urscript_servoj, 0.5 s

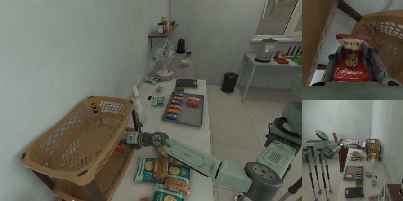R joints -58 105 93 80 121 23 11, 1024 150 1067, 96 -9 -27, -28 -47 -84, 50. Torso joints 617. Base. Camera 694 570 1627, 24 -79 -56, -97 -24 -7
servoj([-1.0055, 1.8314, 1.6240, 1.3976, 2.1151, 0.3942, 0.2002])
rq_move(149)
set_torso([0.617])
set_base([0.000, 0.000, 0.0000])

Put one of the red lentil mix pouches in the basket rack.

servoj([-0.9096, 1.9159, 1.7932, 1.2707, 1.8949, 0.2980, 0.6446])
rq_move(150)
set_torso([0.619])
